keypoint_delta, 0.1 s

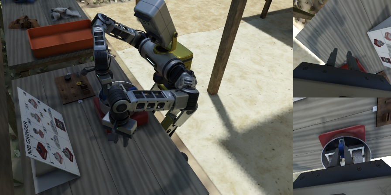R -186 779 886, -1 100 0, -45 0 89, 13. L -72 710 525, 0 100 0, -92 0 40, 30. Base. Camera 990, 2 68 74, 100 -3 0

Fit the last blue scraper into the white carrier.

R500520500497500506503500494 L500500500 B500500500
